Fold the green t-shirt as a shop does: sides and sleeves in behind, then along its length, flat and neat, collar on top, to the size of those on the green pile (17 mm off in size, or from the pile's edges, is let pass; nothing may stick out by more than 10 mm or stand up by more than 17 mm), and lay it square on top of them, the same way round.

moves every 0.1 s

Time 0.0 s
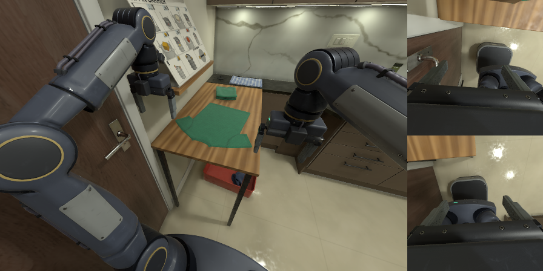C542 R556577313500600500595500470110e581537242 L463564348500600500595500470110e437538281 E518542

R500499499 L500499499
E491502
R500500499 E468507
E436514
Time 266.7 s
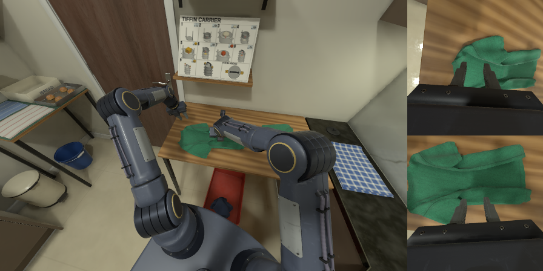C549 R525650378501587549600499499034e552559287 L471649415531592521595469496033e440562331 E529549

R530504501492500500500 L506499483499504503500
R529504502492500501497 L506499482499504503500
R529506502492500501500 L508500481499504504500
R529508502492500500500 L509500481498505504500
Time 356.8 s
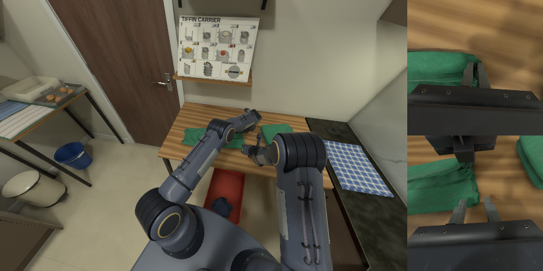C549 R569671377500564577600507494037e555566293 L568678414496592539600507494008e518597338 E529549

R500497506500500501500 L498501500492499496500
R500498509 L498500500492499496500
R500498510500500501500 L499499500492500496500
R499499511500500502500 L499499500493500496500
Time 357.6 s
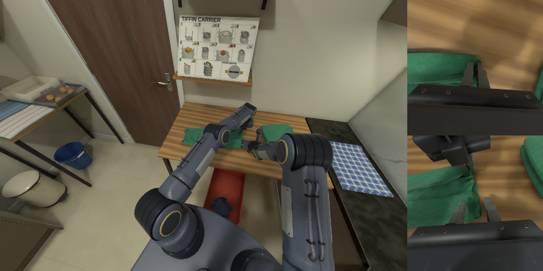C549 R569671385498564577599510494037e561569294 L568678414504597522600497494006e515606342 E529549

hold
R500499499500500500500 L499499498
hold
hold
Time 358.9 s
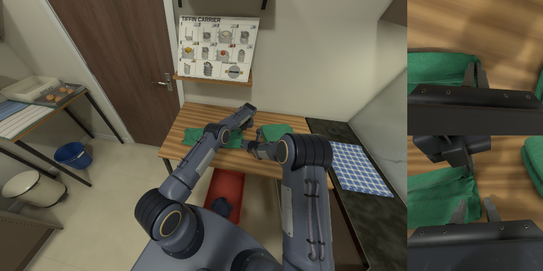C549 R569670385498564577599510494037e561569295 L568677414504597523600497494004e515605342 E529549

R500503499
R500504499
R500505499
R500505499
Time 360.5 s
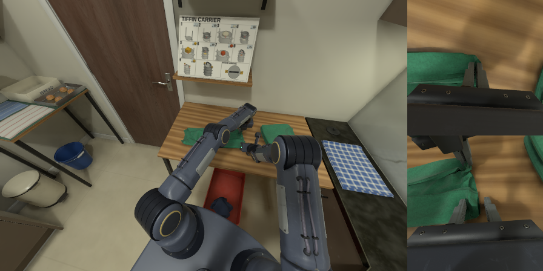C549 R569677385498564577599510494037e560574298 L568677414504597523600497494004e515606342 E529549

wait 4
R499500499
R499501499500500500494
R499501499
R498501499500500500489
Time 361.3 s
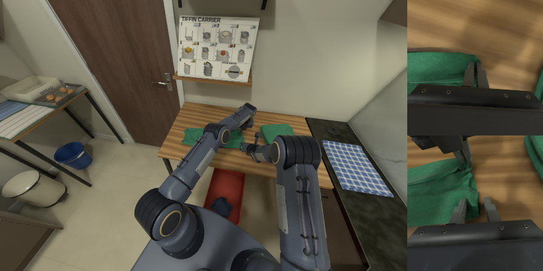C549 R569677385498564577599510494029e560574298 L568678414504597523600497494004e515606342 E529549

R497501499
R497501499500500500494
R497501499
R497502499499500500495
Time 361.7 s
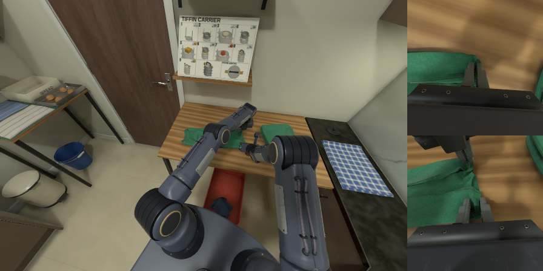C549 R568677385498563577599511494016e559574298 L568678414504597523600497494004e515606342 E529549

R497502499
R497502499500500500495
R496501499
R497502498499500500497
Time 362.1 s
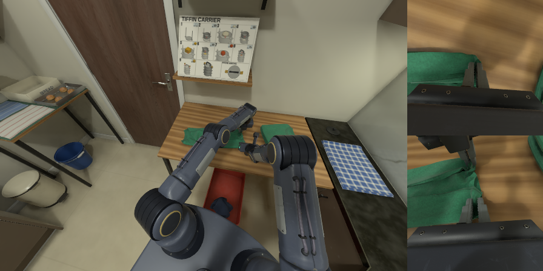C549 R567677386498563577599511494007e558574298 L568678414504597523600497494004e515606342 E529549

R497502498
R497502499
R497501499
R497501498
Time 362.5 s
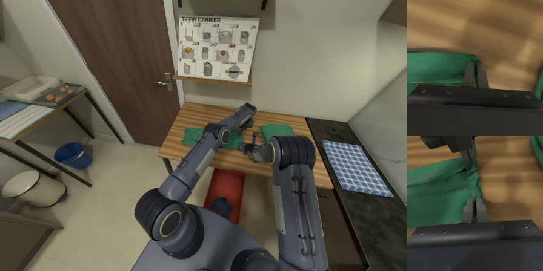C549 R566677386498564577599511494006e557574298 L568678414504597523600497494004e515606342 E529549

hold
hold
R499502499
hold
hold
hold
R499501498
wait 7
R500502499
hold
hold
R499501499
hold
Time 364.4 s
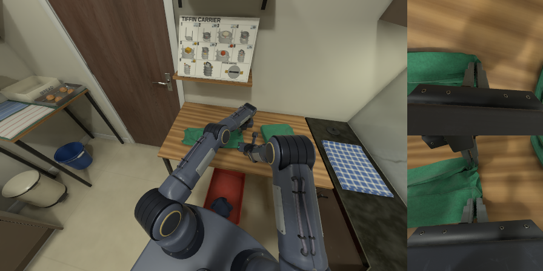C549 R565677386498564577599511494006e557574298 L568677414504597523600497494004e515606342 E529549

hold
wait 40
R499501499500499499500 L499499499
R498499499500499498500 L498496498
R496495499499500496500 L496494498500500499500
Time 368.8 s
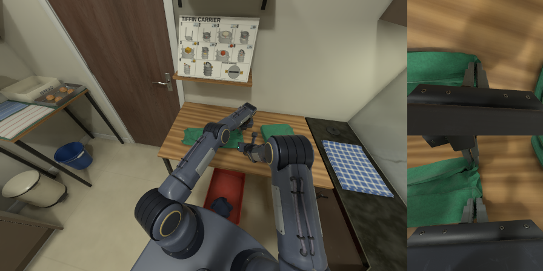C549 R565677385498564577599509495006e556574298 L567677414504597523600497494004e515605342 E529549

R494492499499500495500 L494491499
R492490499500500494500 L493490499500500498500
R493489499500500493500 L493490498
R493489499499500493500 L494490498500500498500
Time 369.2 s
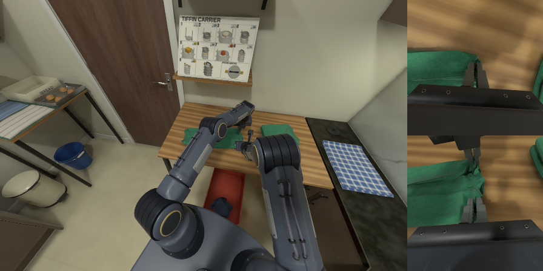C549 R562673385504564576600499495006e546572296 L565673414506597523600495494004e511598343 E529549

R495490499499500495500 L495491499
R496492500500500496500 L496493499500500499500
R498495499 L497496498
R498498499
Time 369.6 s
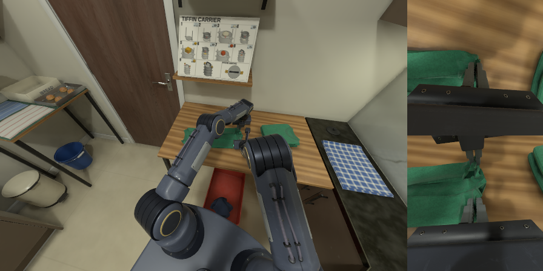C549 R560670385507565576600495495006e541571294 L563671414508597522600493494004e509594343 E529549

hold
L500500499
hold
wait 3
L500498499
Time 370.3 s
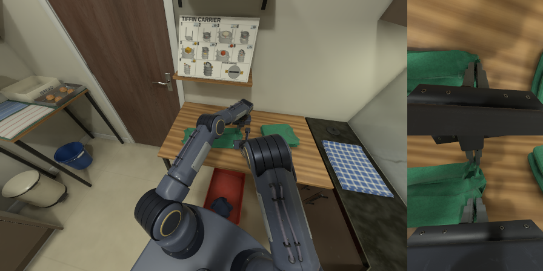C549 R560670386507565576600495495006e540571294 L563671414508597522600493494004e509594343 E529549

hold
hold
hold
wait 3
R499498499500500499500 L499498499
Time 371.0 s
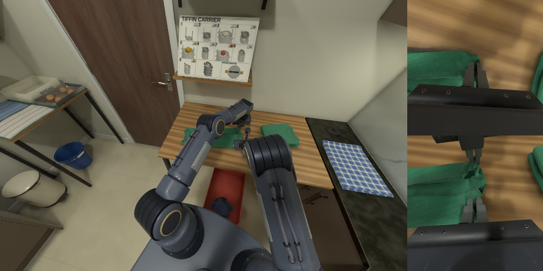C549 R560670386508565576600495495006e540571294 L563671414508597522600493494004e509594343 E529549

R496494499500500498500 L496495499500500499500
R492489499500501497500 L492491499499500497500
R490486498 L489488499499500497500
R488486498500500498500 L487486499500500497500
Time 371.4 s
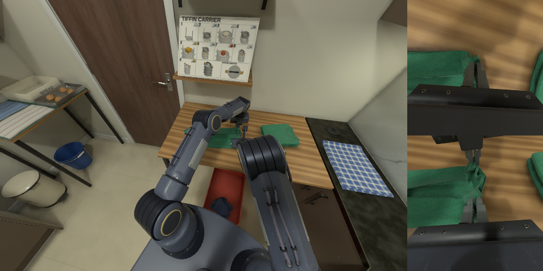C549 R557666385510564576599491494006e535569292 L560667414511597522599490494004e505590344 E529549

R487486499501500498500 L487485499500500497500
R485484500500500498500 L485484500500500497500
R483483500500500498500 L483483500500500497500
R483482499500500498500 L483483500500500496500
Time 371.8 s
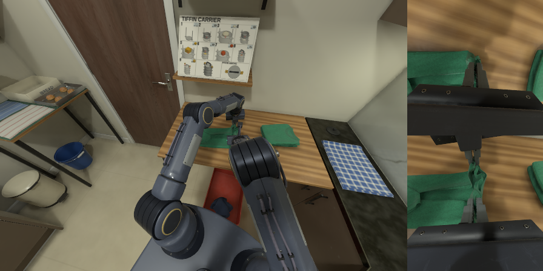C549 R550659386512564576599488494006e529567287 L553660415516596522599485494004e497581344 E529549

R482482499500500498500 L481482500499500496500
R481481500500500497500 L480481500499500496500
R480482500500500497500 L480481500500500496500
R479482499500500498500 L479481500500500496500
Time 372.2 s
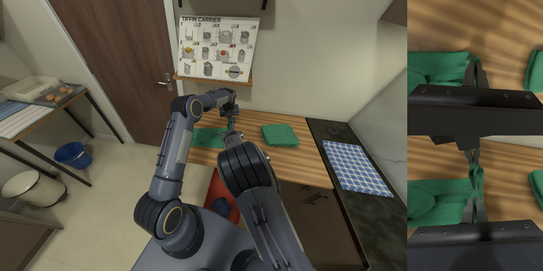C549 R542652386514564576599484494006e522564282 L544653416521595521598479494004e487574343 E529549

R479482499500500498500 L478482500500500496500
R478482500500500497500 L478483500500500496500
R478483500500500497500 L478483500500500496500
R477483500500500497500 L477483500499500496500
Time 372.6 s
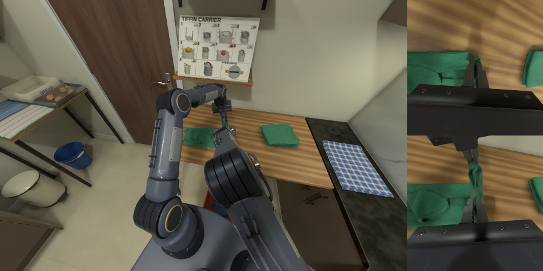C549 R532644386517563575598480494006e516564277 L534646416527594521596473494004e477568342 E529549

R477484500500500497500 L477484500499500495500
R477486499500500497500 L476485500500500495500
R477489499500500497500 L477489500500500495500
R478493499500500497500 L477493500500500496500
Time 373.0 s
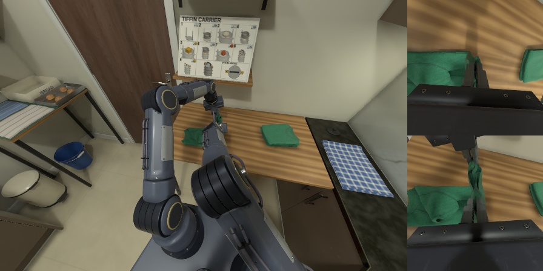C549 R522639387520563575597476494006e510565273 L524640417534592520594467495004e467564340 E529549

R480498500500500497500 L479497500500500496500
R481501500 L480500500500500495500
R482503499500500498500 L481503500500500496500
R482504499501500497500 L483505499499500496500
